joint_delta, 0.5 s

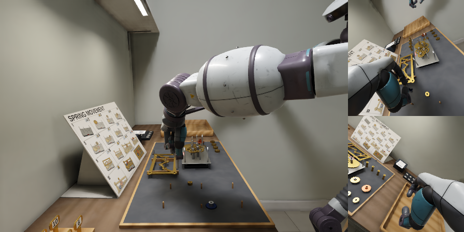R joints 85 88 -52 118 -106 61 -152, 639 -471 214, 0 0 -100, 100 9 0, 19, tips 24 31 133, 25 86 135, 9 54 93. L joints 115 47 -94 85 111 -53 -41, 813 179 105, 0 1 -100, -34 94 1, 0, tips 24 -43 133, 28 -68 135, 9 -55 79. Torso joints 427. Base. Camera 793 851 357, 3 -99 -16, -100 -2 -3

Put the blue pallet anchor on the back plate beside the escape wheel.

R499499499500498499501501t500500500i500500500m500500500 L557523422614302602893501t502489496i502511494 T501 B500500500
